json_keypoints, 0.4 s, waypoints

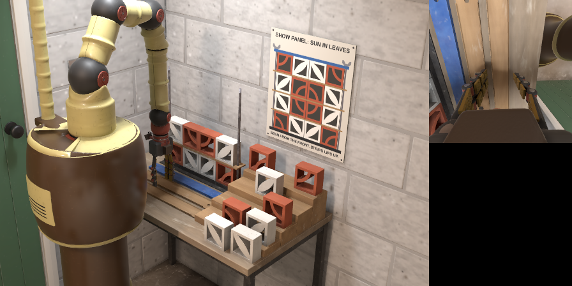R 415 132 86, 0 -1 -100, -100 -8 0, 66. Base. Camera -917 -1638 1255, 61 67 -41, 74 -67 1
{"arm": {"points": [415.5, 133.0, 205.5, 458.1, 135.8, 85.5, 372.8, 128.9, 85.6]}, "base": [0.0, 0.0, 0.000]}

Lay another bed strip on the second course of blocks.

{"arm": {"points": [415.6, 133.1, 141.3, 458.3, 135.9, 21.3, 372.9, 129.0, 21.3]}, "base": [0.2, -0.1, 0.000]}
